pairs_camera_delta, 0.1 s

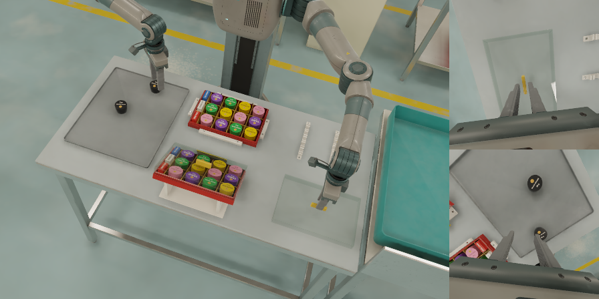R -264 -269 1586, -8 58 81, -46 -75 49, 55. L 333 184 1388, -8 57 82, 31 -76 57, 23. Base. Camera 1277, 8 -57 -81

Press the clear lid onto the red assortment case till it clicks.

R: position x=-9 y=-4 z=+1 rotation rx=+0.3 ry=-0.2 rz=+0.2 | L: position x=+0 y=+0 z=+0 rotation rx=+0.0 ry=+0.0 rz=+0.0 | base forward=+0 left=+0 turn_left=+0.0
